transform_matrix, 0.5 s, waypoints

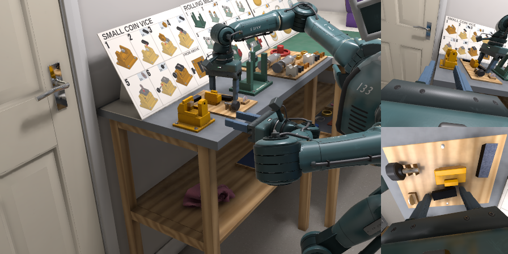R 469 -341 24, 0 0 -100, 92 -39 0, 70. L 429 -46 74, 85 -53 1, -53 -85 -1, 46. Base. Camera 404 1112 621, 11 -89 -44, -99 -10 -6
right matrix: 0.391 0.920 0.001 0.469 0.920 -0.391 0.002 -0.341 0.002 0.000 -1.000 0.024; gripper: 0.070
left matrix: -0.015 -0.526 0.850 0.429 -0.005 -0.850 -0.526 -0.046 1.000 -0.012 0.010 0.074; gripper: 0.046
base: 0.000 0.000 0.000

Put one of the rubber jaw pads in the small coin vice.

right matrix: 0.391 0.921 0.002 0.469 0.921 -0.391 0.002 -0.341 0.003 0.001 -1.000 0.021; gripper: 0.053
left matrix: -0.016 -0.526 0.850 0.428 -0.004 -0.850 -0.527 -0.046 1.000 -0.012 0.011 0.074
